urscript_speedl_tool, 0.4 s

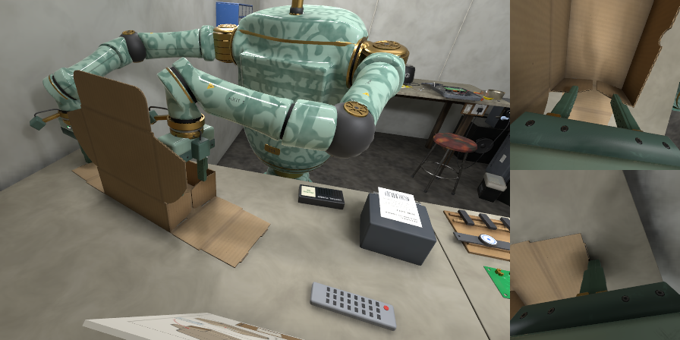R -464 401 655, 0 100 1, -86 -1 52, 0. L -120 328 460, -1 100 0, 54 0 84, 61. Base. Camera 414, 3 53 85, 100 -6 0

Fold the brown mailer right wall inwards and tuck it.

speedl(in_tool([-0.001, -0.023, -0.077, 0.45, 0.01, -0.01]), a=5) # right
rq_move(255) # right
speedl(in_tool([0.000, 0.000, 0.000, 0.00, 0.00, 0.00]), a=5) # left
rq_move(110) # left
set_base([0.000, 0.000, 0.000])
